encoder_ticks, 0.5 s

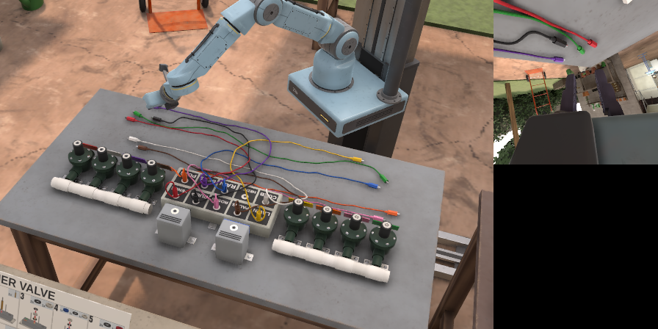R joints -3 51 -2 79 -65 57 -74, 713 -93 106, 21 -59 -78, 98 12 17, 27. Torso joints 522. Base. Camera 1264 1303 1268, -39 -60 -69, -85 52 3
2014,2634,2025,2945,1312,2695,1209,27,522,0,0,2048

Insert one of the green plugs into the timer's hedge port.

2010,2722,1942,2922,1198,2632,1186,27,522,0,0,2048
